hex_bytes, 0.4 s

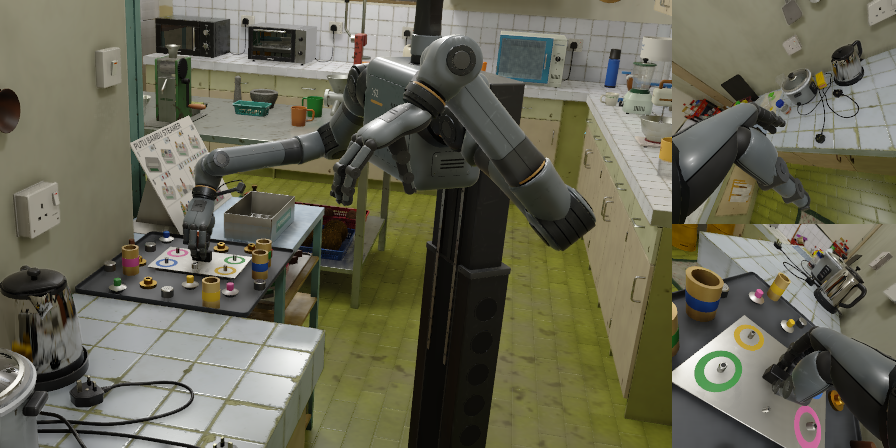R -310 749 1868, 0 100 -1, -19 -1 -98, 12, tips 17 33 123, 25 61 125, 6 61 125, -13 40 65. L 76 333 1118, 0 100 0, 92 0 38, 96, tips 17 13 122, 29 -106 123, 6 -107 125, -18 -107 121. Base. Camera 791, 2 33 94, 100 -5 0

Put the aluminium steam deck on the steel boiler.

8067E358180780C83BFFF8008008008008008008007FE7F47FF8017CE800800800800800800000800800800800800800800800800800800800800800800
